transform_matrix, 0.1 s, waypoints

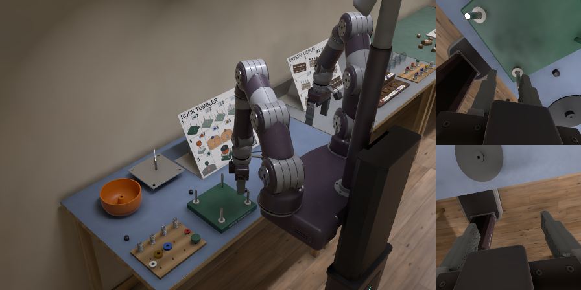R 283 -345 306, -1 1 -100, 0 -100 -1, 94. L 335 43 140, 0 0 -100, 71 -70 0, 36. Base. Camera -487 1011 1219, 57 -59 -57, -71 -70 0
right matrix: 1.000 0.001 -0.008 0.283 0.001 -1.000 0.005 -0.345 -0.008 -0.005 -1.000 0.306; gripper: 0.094
left matrix: 0.703 0.712 -0.002 0.335 0.712 -0.703 -0.003 0.043 -0.004 0.001 -1.000 0.140; gripper: 0.036
base: 0.000 0.000 0.000

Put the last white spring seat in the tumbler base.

right matrix: 1.000 0.000 0.000 0.283 0.000 -1.000 -0.001 -0.344 0.000 0.001 -1.000 0.306
left matrix: 0.826 0.563 -0.003 0.341 0.563 -0.826 -0.002 0.119 -0.003 0.000 -1.000 0.136
